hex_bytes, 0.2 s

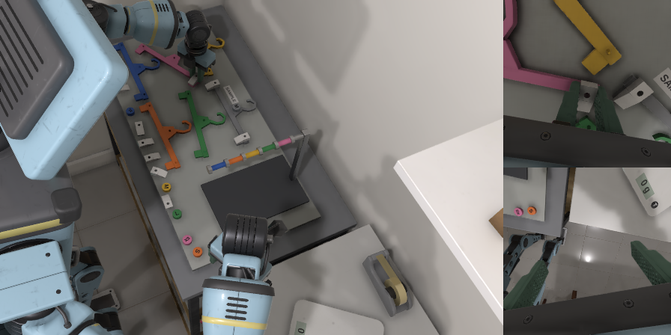R 50 991 335, -1 100 0, 77 1 -64, 110. L -76 1256 1083, 0 100 -1, 82 0 -57, 20. Base. Camera 2072, 7 86 51, 100 -8 0

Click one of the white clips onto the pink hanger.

800800800800800800000800800800800800800FFF800800800
